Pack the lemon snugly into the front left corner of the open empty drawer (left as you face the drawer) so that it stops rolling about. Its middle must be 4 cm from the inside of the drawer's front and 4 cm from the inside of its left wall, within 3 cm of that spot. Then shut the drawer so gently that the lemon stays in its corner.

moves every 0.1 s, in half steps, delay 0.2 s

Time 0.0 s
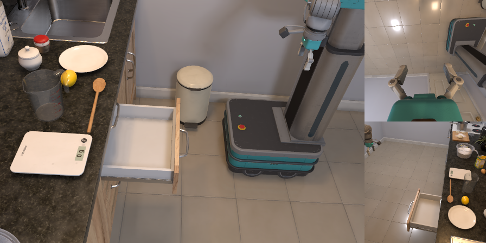C544 R610657491500600500501500600070e618609514

hold
R500504500
R500512500e500514500
R500526500e500526500
R500540500e500538500
R500550500e500544500
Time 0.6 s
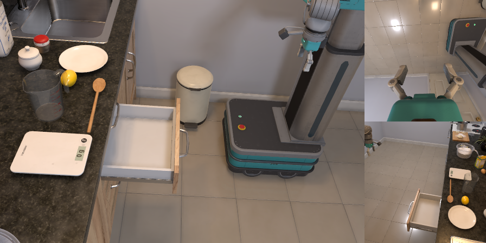C544 R610659491500600500501500600070e618610514

R500558500e500544500
R500558500e500544500
R500556500e500544500
R500556500e500544500
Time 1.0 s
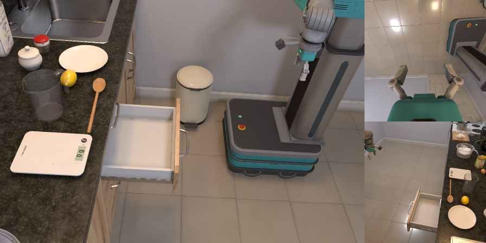C544 R610669491500600500501500600070e618619514

R500558500e500544500
R500556500e500544500
R500558500e500544500
R500556500e500544500
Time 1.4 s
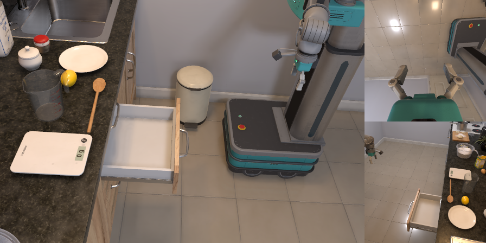C544 R610679491500600500501500600070e618629514

R500556500e500544500
R500554500e500544500
R500548500e500544500
R500534500e500534500
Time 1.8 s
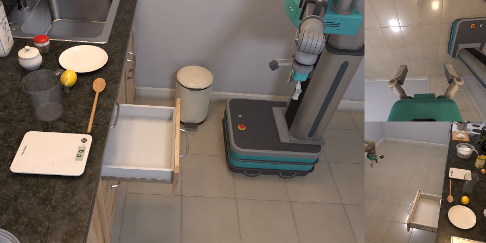C544 R610689491500600500501500600070e618639514

R500516500e500516500
hold
hold
R474498508500494500500
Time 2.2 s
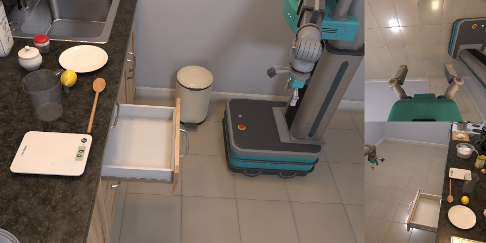C544 R610695490500600500501500600070e618646514

R443500516500488500500
R413500522500482500500
R395500526500478500500
R384500528500476500500
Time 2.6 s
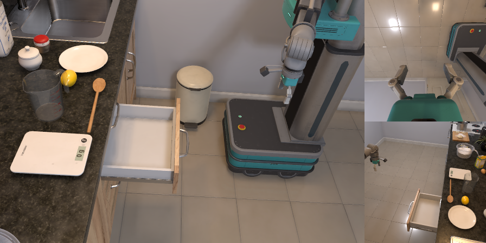C544 R602695493500600500495500600070e613646515

R382500528500474500500
R382500528500474500500
R382500528501474503500
R382500528501474503500
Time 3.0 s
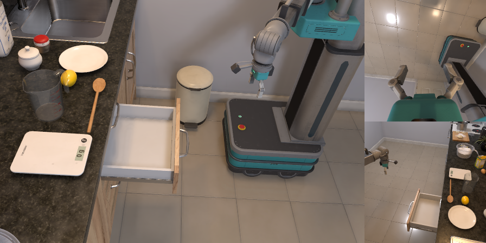C544 R577695498501600500476501597070e592646520

R382500526500474500500
R380500525500474500500
R381500523499474502500
R381500523499474502500
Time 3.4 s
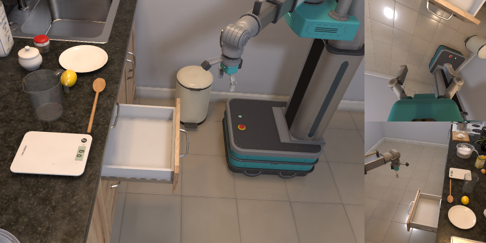C544 R551695504501600500458501591070e569646524

R381500523501474503500
R381500523502474501500
R382500521500474500500
R382500521499474502500
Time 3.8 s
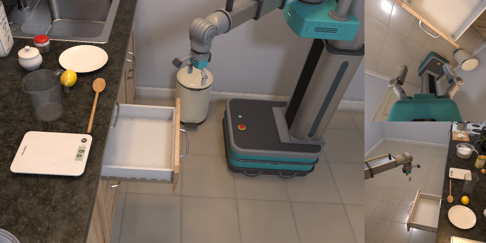C544 R525695509500600500440500580070e545646527

R380500521499476502500
R380500521500476500500
R380500521502474501500
R382500519501474503500
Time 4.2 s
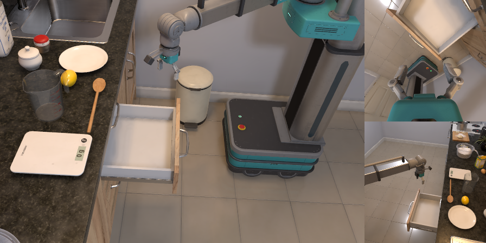C544 R498695514501600499426501567070e521646529

R383500517499474502500
R381500519500474500500
R379500518500474500500
R379500516500474500500
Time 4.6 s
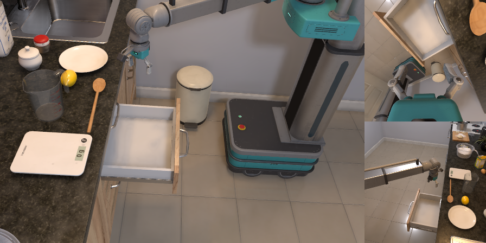C544 R472695518500600500414500551070e496646531

R381500517499474502500
R381500517499474502500
R380500514500474500500
R378500514502474501500
